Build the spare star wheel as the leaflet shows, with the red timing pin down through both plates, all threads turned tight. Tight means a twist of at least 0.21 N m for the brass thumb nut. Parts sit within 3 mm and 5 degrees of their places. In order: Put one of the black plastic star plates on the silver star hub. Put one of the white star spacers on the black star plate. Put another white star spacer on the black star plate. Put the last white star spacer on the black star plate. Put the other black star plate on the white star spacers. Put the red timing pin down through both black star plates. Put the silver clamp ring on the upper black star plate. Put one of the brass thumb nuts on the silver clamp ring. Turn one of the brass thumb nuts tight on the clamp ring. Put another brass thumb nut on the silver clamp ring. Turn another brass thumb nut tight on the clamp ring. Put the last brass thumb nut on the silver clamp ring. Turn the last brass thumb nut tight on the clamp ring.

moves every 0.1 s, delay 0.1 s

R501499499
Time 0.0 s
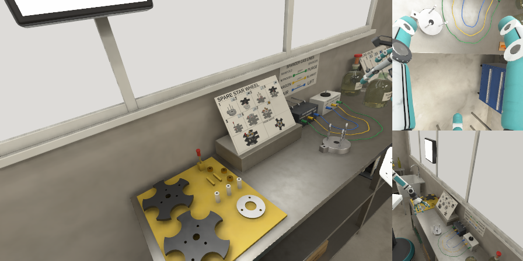C529 R663566416523583551596490472158t500410647i585472647m553573647r447573647l415472647e639452304

B500501503
B501504513
B502508526
B503512538
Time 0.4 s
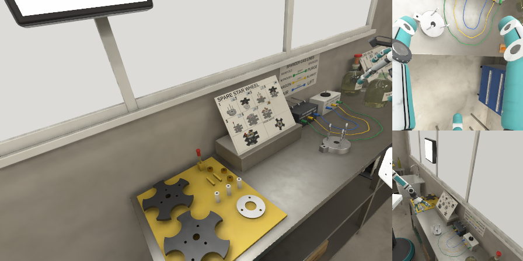C529 R657566417521583552597491476158t500410647i585472647m553573647r447573647l415472647e637452304

B503515548
B503518558
B504520566
B504522572
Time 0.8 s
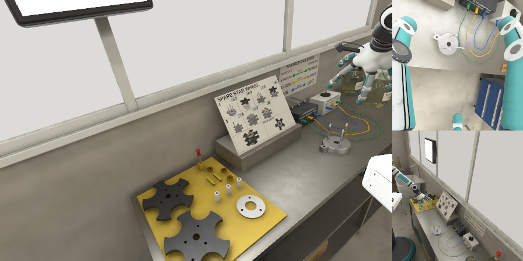C529 R632566421513583554599490490158t500410647i585472647m553573647r447573647l415472647e629452306

B504523575
B504523576
B504523575
B504522572
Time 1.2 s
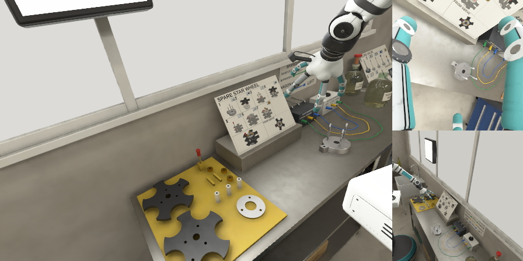C529 R591566419501583556599490513158t500410647i585472647m553573647r447573647l415472647e615452306

B503521567
B503518559
B503515550
B503512539
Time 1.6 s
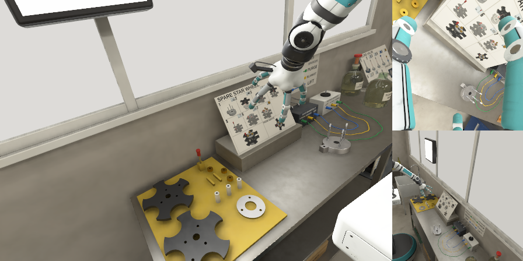C529 R557566409490583555594490531158t500410647i585472647m553573647r447573647l415472647e602452303

B502508528
B501504515
hold
hold
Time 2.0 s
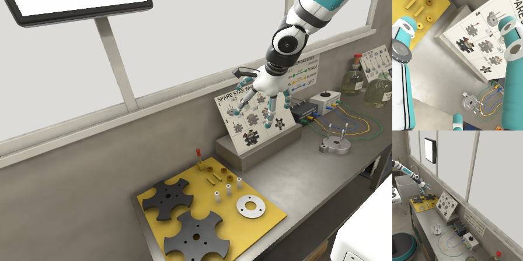C529 R546566404486583554592490538158t500410647i585472647m553573647r447573647l415472647e597452301

hold
hold
hold
E492498
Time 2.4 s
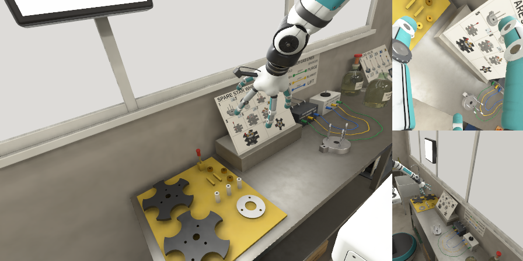C529 R546566404486583554592490538158t500410647i585472647m553573647r447573647l415472647e597452301

E470493
E438485
E404476
E378469
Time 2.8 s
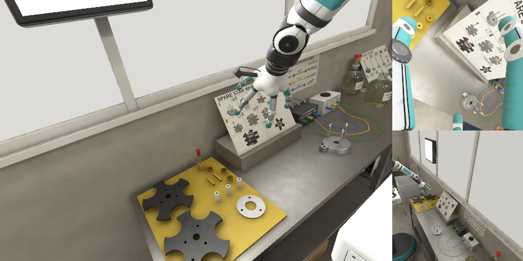C529 R546566404486583554592490538158t500410647i585472647m553573647r447573647l415472647e597452301

E364466
E365467
E381471
E411478
